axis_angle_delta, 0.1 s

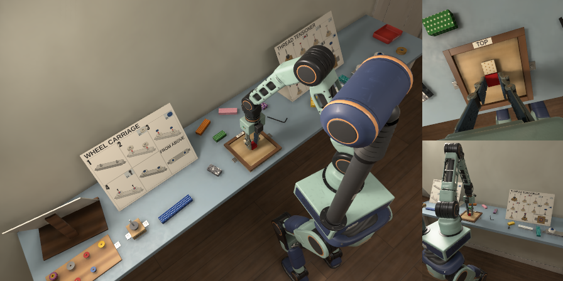R 409 168 39, -1 0 -100, 18 -98 0, 30. Base. Camera -335 613 1217, 58 -19 -79, -44 -89 -10

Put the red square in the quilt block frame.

position: 0.1 0.0 -0.2; gripper: 4.1
base: 0.0 0.0 0.0
